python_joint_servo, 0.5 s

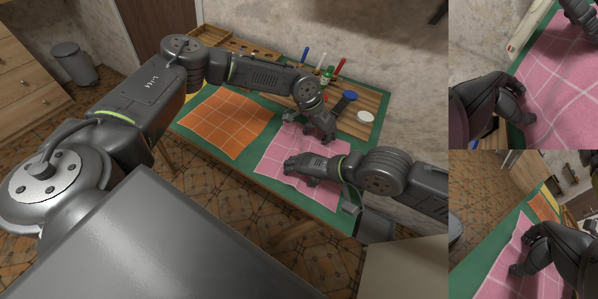R joints 85 42 -103 122 78 -40 -10, 395 -17 813, 11 1 -99, 0 100 1, 53, tips 12 7 104, 18 72 105, 3 72 105, -11 73 103, -23 74 91. L joints 85 25 -100 82 105 -40 -46, 561 -5 813, 21 -1 -98, 0 100 -2, 46, tips 12 -10 105, 17 -71 105, 4 -68 105, -11 -68 103, -23 -69 92. Torso joints 623. Base. Head 34 57. Camera 110 40 1279, 44 31 -84, 57 -82 0
right.servo_j([1.488, 0.725, -1.803, 2.123, 1.357, -0.697, -0.173])
right.gripper.move(0.053)
right.move_thumb(0.012, 0.007, 0.104)
right.move_index(0.018, 0.072, 0.105)
right.move_middle(0.003, 0.072, 0.105)
right.move_ring(-0.011, 0.073, 0.103)
right.move_little(-0.023, 0.074, 0.091)
left.servo_j([1.488, 0.445, -1.750, 1.432, 1.825, -0.705, -0.802])
left.gripper.move(0.046)
left.move_thumb(0.012, -0.010, 0.105)
left.move_index(0.017, -0.071, 0.105)
left.move_middle(0.004, -0.068, 0.105)
left.move_ring(-0.011, -0.068, 0.103)
left.move_little(-0.023, -0.069, 0.092)
torso.move(0.623)
base.move(0.000, 0.000, 0.000)
head.move(0.601, 0.999)

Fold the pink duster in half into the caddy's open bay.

right.servo_j([1.485, 0.725, -1.805, 2.120, 1.358, -0.695, -0.177])
right.move_thumb(0.013, 0.006, 0.104)
right.move_index(0.018, 0.070, 0.105)
right.move_ring(-0.011, 0.072, 0.103)
right.move_little(-0.023, 0.073, 0.091)
left.servo_j([1.479, 0.445, -1.748, 1.428, 1.828, -0.703, -0.812])
left.gripper.move(0.012)
left.move_thumb(0.014, -0.028, 0.103)
left.move_index(0.017, -0.052, 0.104)
left.move_middle(0.004, -0.056, 0.104)
left.move_ring(-0.011, -0.054, 0.102)
left.move_little(-0.023, -0.056, 0.092)
